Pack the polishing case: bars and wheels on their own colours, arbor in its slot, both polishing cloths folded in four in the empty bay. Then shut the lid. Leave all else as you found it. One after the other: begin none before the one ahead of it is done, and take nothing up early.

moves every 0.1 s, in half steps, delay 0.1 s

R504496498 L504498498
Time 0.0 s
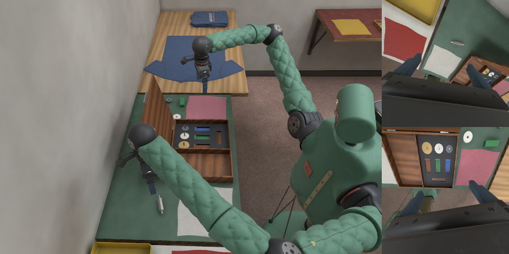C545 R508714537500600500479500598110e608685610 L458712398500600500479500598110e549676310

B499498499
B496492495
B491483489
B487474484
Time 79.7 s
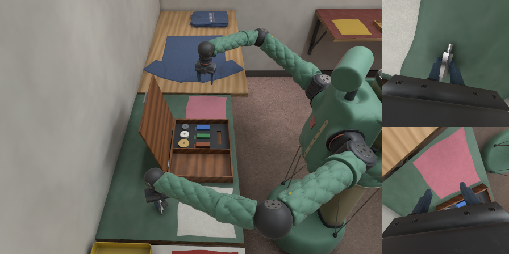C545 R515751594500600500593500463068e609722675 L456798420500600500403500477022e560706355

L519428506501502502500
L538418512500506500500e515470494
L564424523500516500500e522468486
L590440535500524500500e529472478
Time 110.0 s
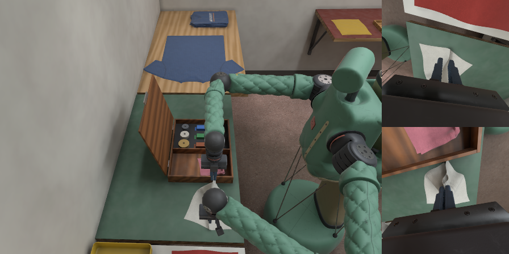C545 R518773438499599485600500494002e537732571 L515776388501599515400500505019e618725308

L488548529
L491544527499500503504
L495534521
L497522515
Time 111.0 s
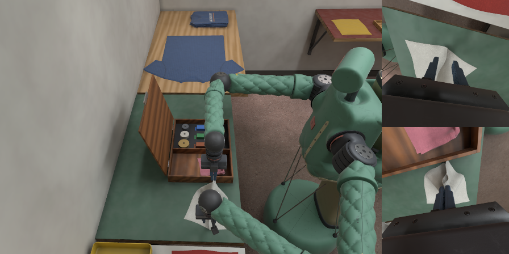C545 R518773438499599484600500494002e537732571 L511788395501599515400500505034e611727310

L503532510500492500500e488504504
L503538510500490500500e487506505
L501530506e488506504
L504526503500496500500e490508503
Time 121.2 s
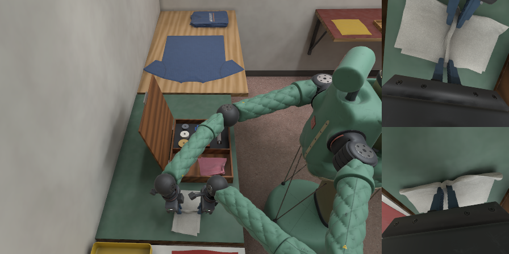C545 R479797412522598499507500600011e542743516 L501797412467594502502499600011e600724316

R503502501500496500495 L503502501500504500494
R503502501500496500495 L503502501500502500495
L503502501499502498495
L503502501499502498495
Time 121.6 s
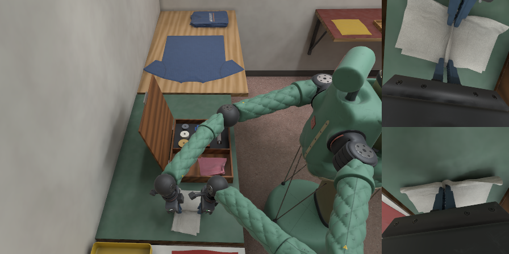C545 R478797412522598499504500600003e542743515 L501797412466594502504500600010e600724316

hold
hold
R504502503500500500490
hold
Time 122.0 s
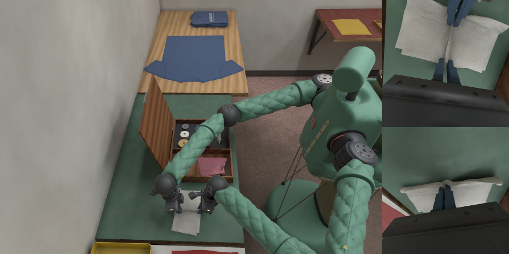C545 R478797412522598499504500600003e542743515 L501797412466594502505499600010e600724316

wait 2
R504496503 L502494499
R504490503 L503488501
R504482503 L503482501
R504478503 L504478503e494488505
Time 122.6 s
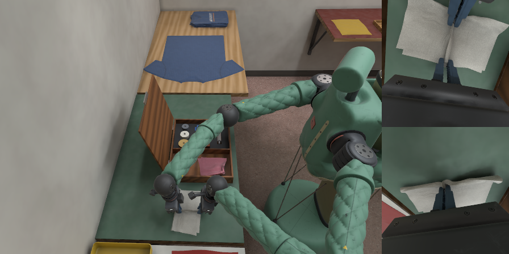C545 R478796412522598499504500600003e542742515 L501796411467594502505500600010e600724316

R504478503 L504478503e494488505
R504480503 L504480503e496496502
L503488501
R503494501
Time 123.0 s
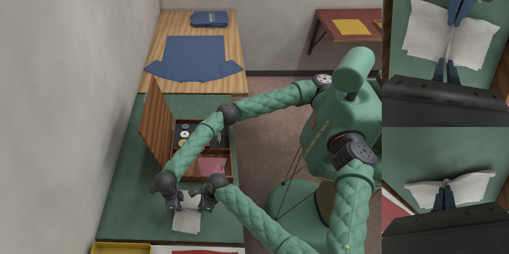C545 R479793412522598499504500600003e542741516 L501793412467594502505500600010e601722316

hold
hold
hold
R503476505 L503476505500498500500
R504454507498498501500 L502456508
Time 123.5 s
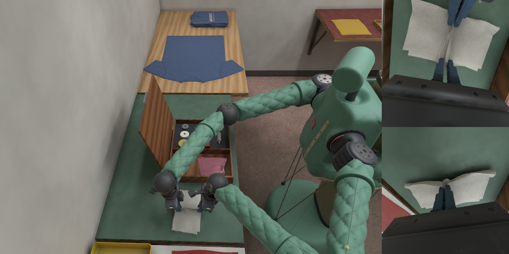C545 R479793412522598499504500600003e542741516 L501793411467594502505500600010e601722316

R503430510 L502430513500498500500
R503416514500496500500 L501414515500496500500
R503406519500496500500 L502406521500496500500e483468515
R504410529500494500500 L501410533500494500500
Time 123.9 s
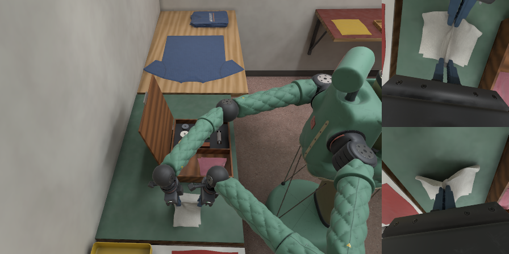C545 R479781414522598499503500600003e541734518 L501781413467594501503500600010e600719317

R503442559500494500500 L502442562500494500500
R503486584500494500500 L502486587500494500500
R502524600499494498500 L501524603500494500500e422488554
R504544599 L502544605e418492563
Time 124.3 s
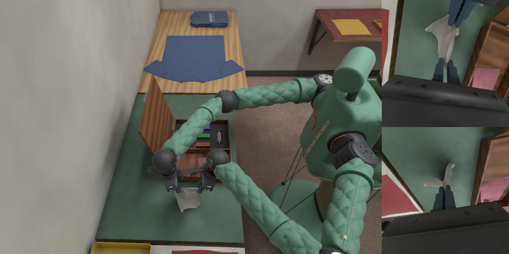C545 R479770424521598500499500600003e539729529 L501769424467594500499499600010e592712323

R506550594502496499500 L504548599500496500500e421498561
R506544594502496499500 L507544597500496500500e419502566
R506530591500496500500 L507528593e427500564
R507518593 L507518593
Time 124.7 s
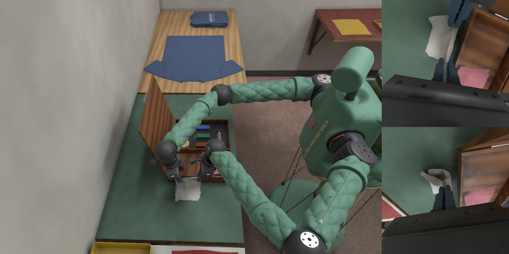C545 R479780446522598501495500600003e536737554 L501780447467594498495500600010e574709338

R506510591 L506510589
R505510583 L505512583
R505518576 L505518576
R504524570 L505522571e450506560
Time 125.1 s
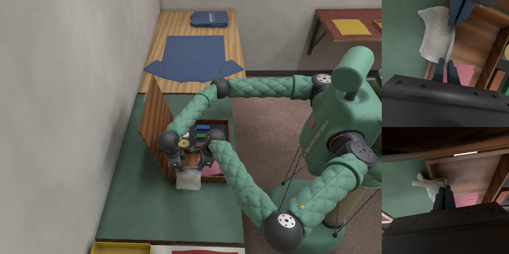C545 R480783462521598501495501600003e536739568 L502783463467594498495500600010e564709348

R504526565 L503524568
R505526567 L505528567
R505528567 L504530565
R503528563 L505526563
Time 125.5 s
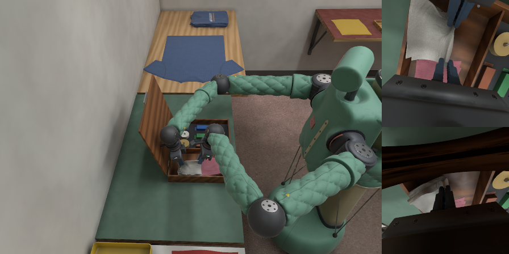C545 R481789476522598501495500600003e538742581 L503788477467594499495500600010e555709360

R505522549 L503520550
R504514538 L503516537
R504506521 L503506519
hold
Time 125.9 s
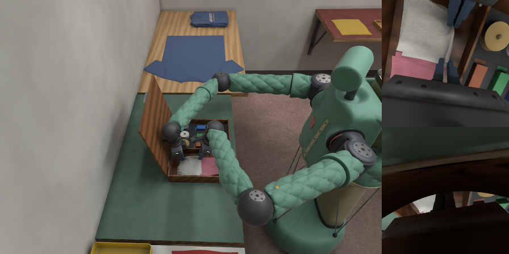C545 R481793486522598500495501600003e541745590 L503794487467594499495500600010e549712369

hold
hold
hold
hold
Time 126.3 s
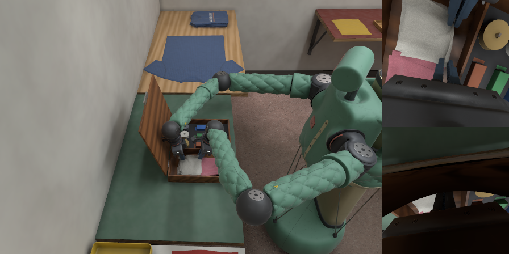C545 R481794486522598500495501600003e541745591 L503794488467594499495500600010e548712370

L502498504
hold
hold
hold
R503498501500500500500
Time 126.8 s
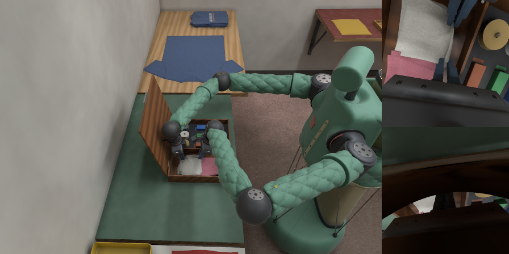C545 R481794487522598500495501600003e541745591 L503794488467594499495500600010e548712370

hold
R502498504
hold
hold
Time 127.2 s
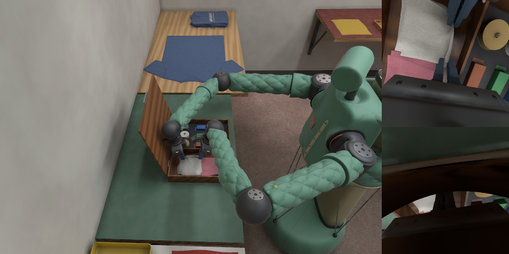C545 R481793487522598500494502600003e541745591 L503794488467594499496500600010e548712370

hold
R503496501500500500500
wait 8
R502502504503500501510 L501496502500500500510
R499504503503500501517
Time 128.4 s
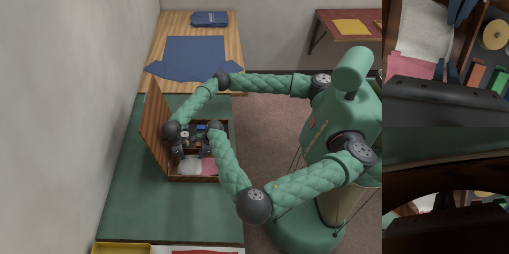C545 R481793487522598500495502600003e541745591 L503794488467594499496500600010e548712370

L504494503
R501494502 L504490503
R504476503 L504474503
R503456501 L503454501
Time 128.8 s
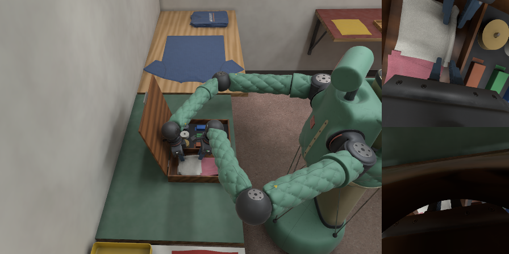C545 R481794487522598501495500600020e541745591 L503793488467594499496500600020e548712370

R501434502 L504428495
R501420502500500500503 L506414486
R497410504 L513416460500500496500
R493408508502502504514e499424489 L518432434500500491500e541480445
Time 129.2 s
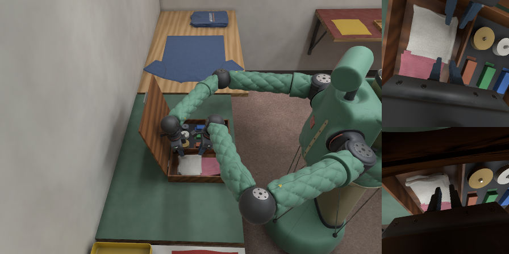C545 R481782487522598501495500600020e540739591 L504781487467594499495500600020e551706367

R486402512500502509500e503414496 L525456408500498487500e552496426
R480390517499504516512 L530472392501500484503e561510417
R474394520500504518500 L534478386500500482500e567520412
R471394522500504518511 L530474388500500482513e567520421
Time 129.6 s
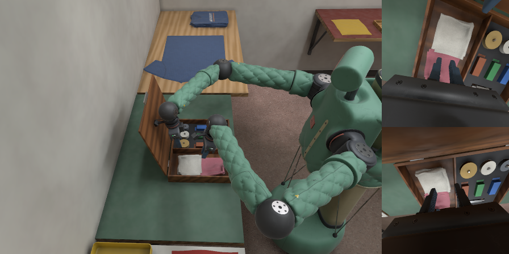C545 R478763489516599501496500600046e541723592 L508771469475597499495500600022e563703351

R468392525500504518500 L531464390500500482500e571516423
R468392525500504518512 L531456394500500482513e570512430
R470392524500504518500 L529446399500500482500e565512439
R470392524498502519512 L527444400500500482512e561512448
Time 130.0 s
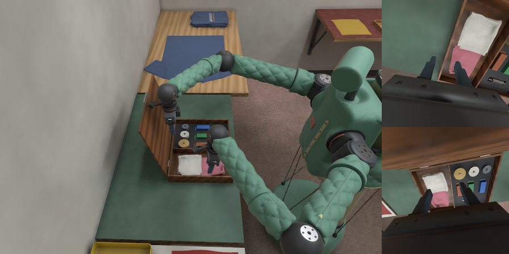C545 R470738494502600501499499600069e544708593 L515763444488599500496499600048e583706331

R471394526500502518500 L527450408499500485500e556510456
R471392526501504520511 L523464418500500487500e547512465
R470392524501504520500 L515494450500500491500e524514481
R467394524501504520513 L506518477
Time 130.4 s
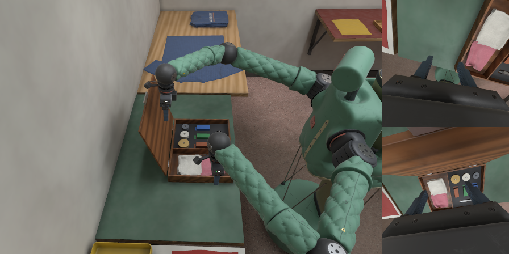C545 R465720498491600501501499600092e547699593 L519755427498600501496499600060e592708323

R459400526500504518500 L503520496
R453414522500504518500
R444440518500502513500
R439468513
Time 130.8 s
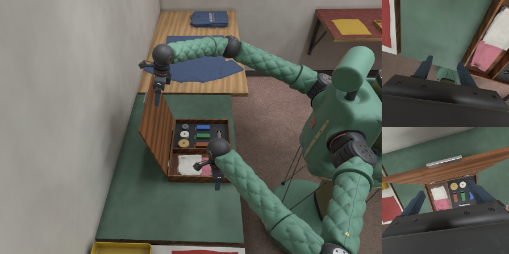C545 R455698503477597502504499600105e549687588 L520758424500600501496499600060e594709322

R446490510
R462502504
R481502503
hold
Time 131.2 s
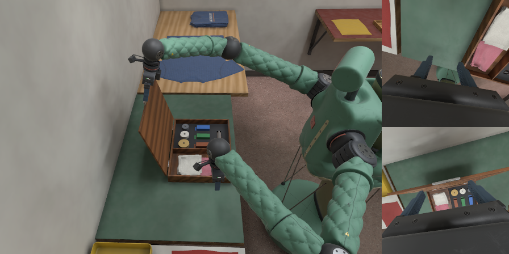C545 R445696504476597502504499600105e548687582 L520758424500600500496500600060e594709322

hold
hold
hold
hold
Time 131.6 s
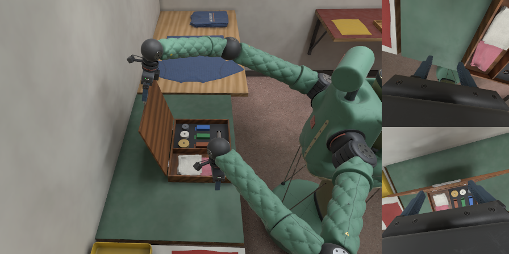C545 R444696504475597502505499600105e548687581 L520758424500600500496500600060e594709322

R502498504
R502500504
R500512504
R498524505
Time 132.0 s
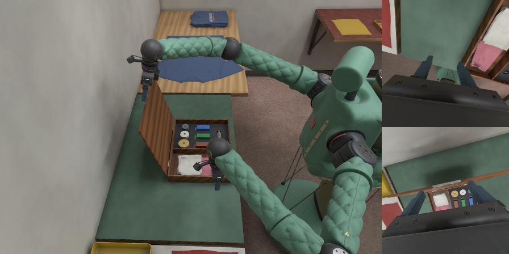C545 R444697504475597502505499600105e548687582 L520758424500600500496500600060e594709322

R495532507498500501500
R494532505
R496528505
R498522501 L503496501
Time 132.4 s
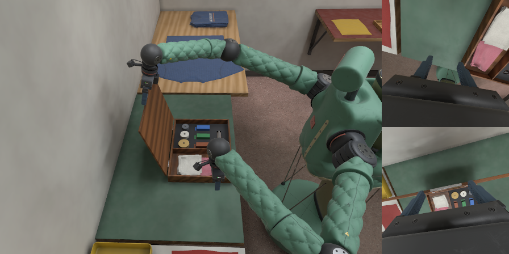C545 R442704505475597501505500600105e547691584 L520758424500600500496500600060e594709322

R501510502
hold
hold
R502498504500500500465
hold
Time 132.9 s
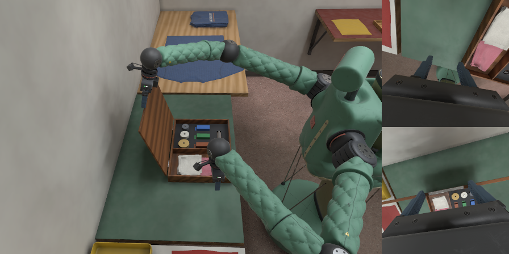C545 R442706505475597501504500600105e547692584 L520758424500600500496500600060e594709322

hold
hold
hold
hold
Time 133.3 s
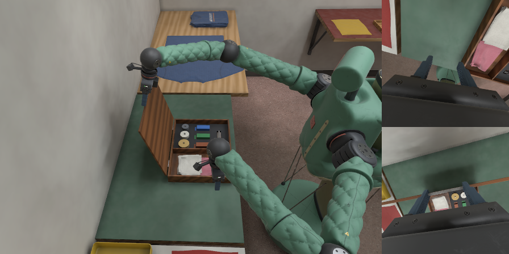C545 R442707505475597502505499600080e547692584 L520758424500600500496500600060e594709322

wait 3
R504496500
hold
hold
R513494500
R524492499
R538488499
R548486498500500500500
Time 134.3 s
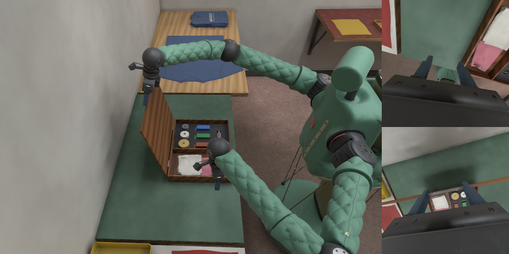C545 R445706505474597502505499600080e547692587 L520758424500600500496500600060e594709322

R563486497498500501500
R577486496499498503500
R597490495
R612494494501498502500
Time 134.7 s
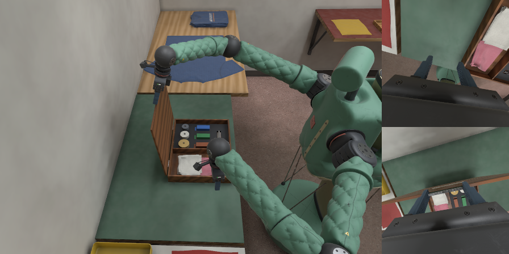C545 R457704504472596501505500600080e550691594 L520758424500600500496500600060e594710322

R621502494501500502500
R619510495501500502500
R619518495501500502500
R616526494501500502500
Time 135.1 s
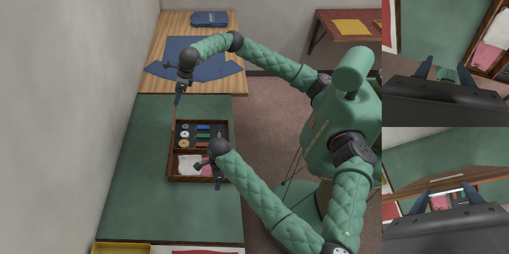C545 R483706503469595501505500600080e556691609 L520758424500600500496499600060e595710322

R616536494501500502500e514512536
R612542494501500502500e512512532
R610550495501500502500e508518529
R603556494501500502500e504522525
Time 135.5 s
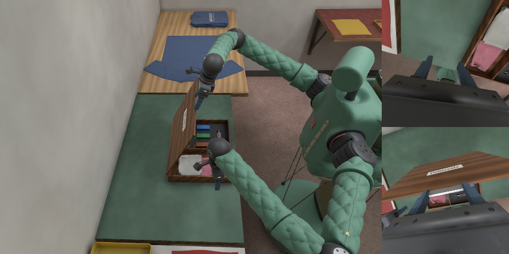C545 R506715502466594502505500600080e559693618 L520758424500600500496499600060e595710322

R598564494501500502500
R597570495501500502500
R588576495501500502500
R583582495501500502500
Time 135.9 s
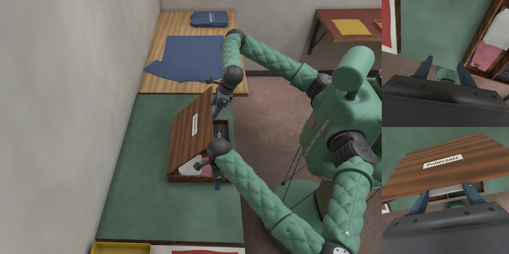C545 R522727501464593502505500600080e560696622 L520758424500600500496499600060e594710322

R577588496501500502500
R568592497501500502500e490538503
R562596498501500502500
R555600498501500502500
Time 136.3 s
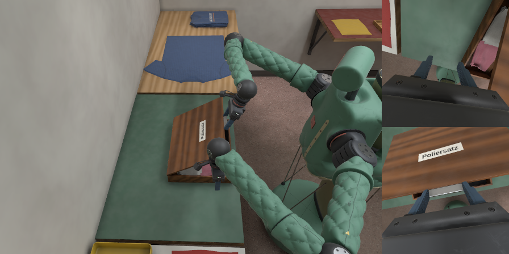C545 R537746500461592502505500600080e560703624 L520758424500600500496500600060e594710322

R546598499501500502500
R538594499501500502500
R529586499
R521576501500500500500
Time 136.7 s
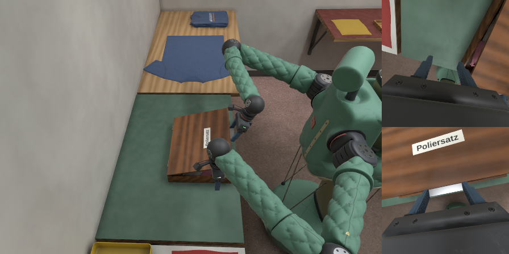C545 R545766500457590502505500600080e557712624 L520758424500600500496500600060e594710322

R516566501
R512552501500500500500e493532495
R508540503
R507530501
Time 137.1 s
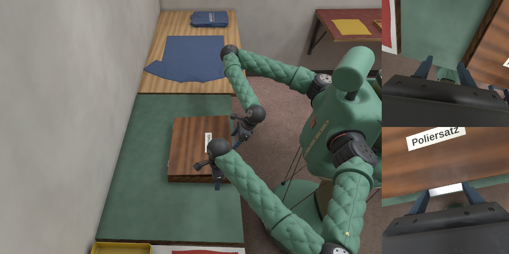C545 R547779500456590502505500600080e555720622 L520758424500600500496500600060e594710322

R505520502
R505514502501500497500
R505510502
R505508502
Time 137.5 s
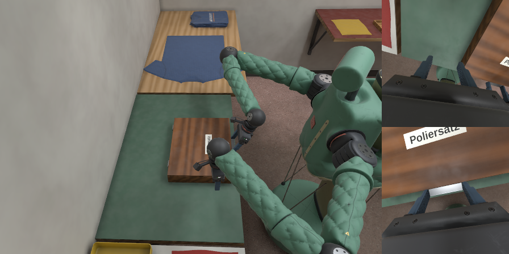C545 R548784500456590502505500600080e554723622 L520758424500600500496500600060e594710322

R504506503
R504510503
hold
hold
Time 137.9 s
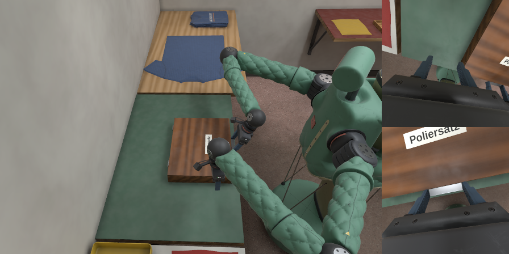C545 R548784500456590502505500600080e554724622 L520758424500600500496500600060e594710322

R501498502500500500500
hold
hold
hold
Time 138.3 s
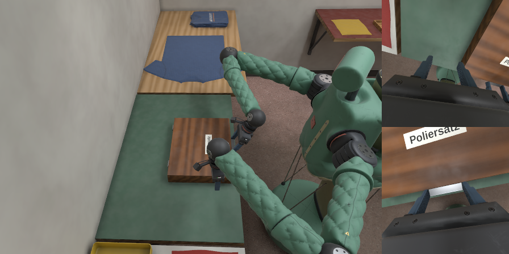C545 R548784500455590502505500600080e554724622 L520758424500600500496500600060e594710322

R503498501
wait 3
R504504503501500497518
R504508503500500496500
R504510503499500494500
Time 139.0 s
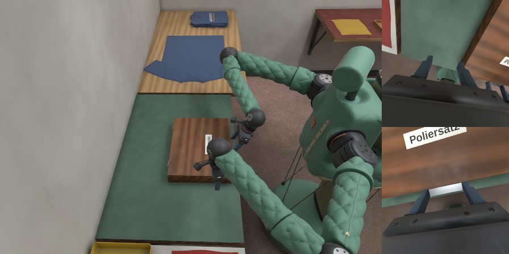C545 R548784500456590502505500600080e554724622 L520758424500600500496500600060e594710322

R501508502499500494500
R503500501500500496500
R504494500501500497500
R509482500
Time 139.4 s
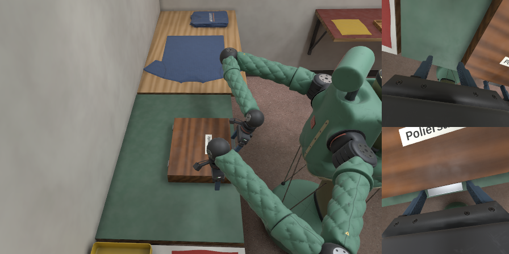C545 R548786500459591502505500600098e554725623 L520758424500600500496500600060e594710322

R516466501
R523448502
R525432501
R522416500
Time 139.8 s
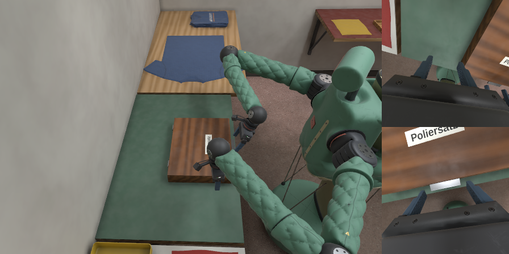C545 R551779500459591502505500600098e554722622 L520758424500600500496500600060e594710322

R521410501
R516416501
R513428503e510458502
R510444502
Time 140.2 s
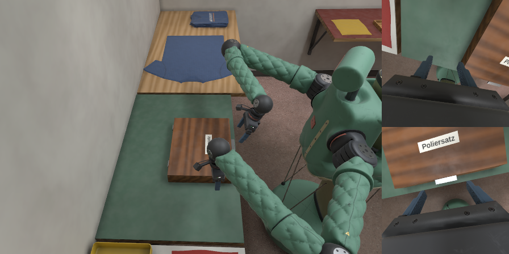C545 R555760499459591502505500600098e556709622 L520758424500600500496500600060e594710322

R507460501
R504480500
hold
hold
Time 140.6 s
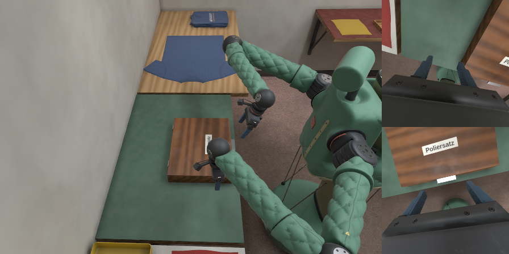C545 R556755499459591502505500600098e557705621 L520758424500600500496500600060e594710322

hold
hold
hold
hold
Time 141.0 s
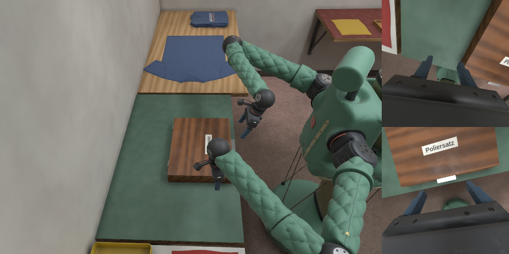C545 R556755499459591502505500600098e557705621 L520758424500600500496500600060e594710322

hold
hold
hold
hold
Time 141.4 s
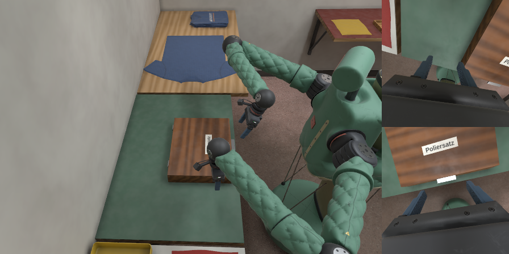C545 R556755499459591502505500600098e557705621 L520758424500600500496500600060e594710322

done
